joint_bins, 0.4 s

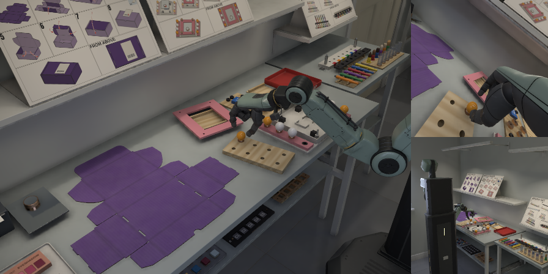R joints 64 19 110 -13 -78 13, 331 -583 872, 5 -27 -96, 17 -95 27, 25, tips 19 25 149, 19 87 150, 8 52 89, -13 48 79. Torso joints 534. Base. Camera 1216 152 1623, -57 -59 -57, -71 71 -2

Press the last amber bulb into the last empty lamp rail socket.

128 122 122 128 142 132 56 128 128 128 128 128 128 128 128 128 128 128 128 128 128 128 128
